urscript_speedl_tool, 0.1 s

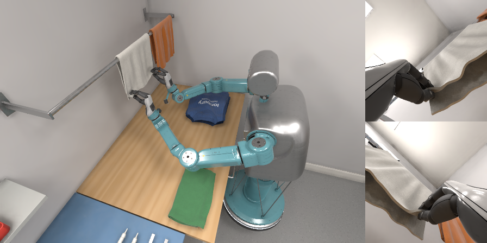R -209 562 1017, -87 -39 31, 37 -92 -13, 0, tips 14 39 125, 21 51 126, 5 51 126. L -288 557 800, -87 -39 31, -37 92 13, 0, tips 16 -37 125, 22 -52 126, 5 -50 126. Base. Camera 1730, -4 69 72, 100 6 0

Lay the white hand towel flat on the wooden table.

speedl(in_tool([-0.005, 0.047, -0.055, 0.18, 0.04, 0.01]), a=5) # right
rq_move(255) # right
set_thumb([0.000, 0.000, 0.000]) # right
set_index([0.000, 0.000, 0.000]) # right
set_middle([0.000, 0.000, 0.000]) # right
speedl(in_tool([0.000, -0.045, -0.051, -0.17, 0.00, 0.00]), a=5) # left
rq_move(255) # left
set_thumb([0.000, 0.000, 0.000]) # left
set_index([0.000, 0.000, 0.000]) # left
set_middle([0.000, 0.000, 0.000]) # left
set_base([0.000, 0.000, 0.00])
